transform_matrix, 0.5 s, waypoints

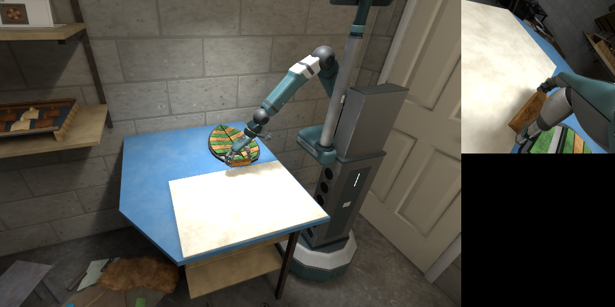R 40 568 72, 5 -5 -100, -8 100 -6, 96, tips 15 -12 123, 21 97 125, 4 104 125. Base. Camera -814 917 711, 79 -28 -54, -32 -95 2
matrix: -0.996 -0.076 0.048 0.040 -0.079 0.996 -0.051 0.568 -0.044 -0.055 -0.998 0.072; gripper: 0.096; thumb: 0.015 -0.012 0.123; index: 0.021 0.097 0.125; middle: 0.004 0.104 0.125
base: 0.000 0.000 0.000

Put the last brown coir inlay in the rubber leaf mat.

matrix: -0.996 -0.076 0.048 0.039 -0.079 0.996 -0.051 0.568 -0.044 -0.055 -0.998 0.072; gripper: 0.084; thumb: 0.015 0.002 0.127; index: 0.020 0.090 0.126; middle: 0.004 0.097 0.126
base: 0.108 0.000 0.001
